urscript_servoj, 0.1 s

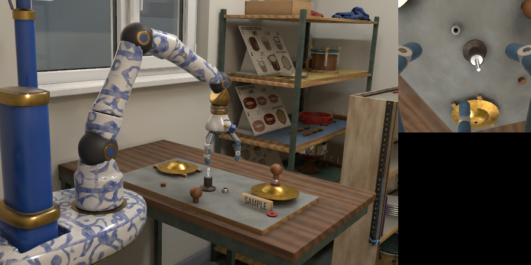R joints -3 19 -21 104 7 59 -148, 477 -110 1001, 0 0 -100, -61 80 0, 111, tips 0 -65 147, 54 31 147, -54 31 147. Torso joints 524. Base. Camera -712 -1019 1433, 75 62 -23, 65 -76 3
servoj([-0.0485, 0.3318, -0.3666, 1.8154, 0.1303, 1.0219, -2.5894])
rq_move(56)
set_thumb([0.000, -0.065, 0.147])
set_index([0.054, 0.031, 0.147])
set_middle([-0.054, 0.031, 0.147])
set_torso([0.524])
set_base([0.000, 0.000, 0.0000])

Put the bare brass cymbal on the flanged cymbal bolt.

servoj([-0.0291, 0.3461, -0.3688, 1.8081, 0.1371, 1.0165, -2.6052])
rq_move(84)
set_thumb([0.000, -0.059, 0.147])
set_index([0.045, 0.026, 0.147])
set_middle([-0.045, 0.026, 0.147])
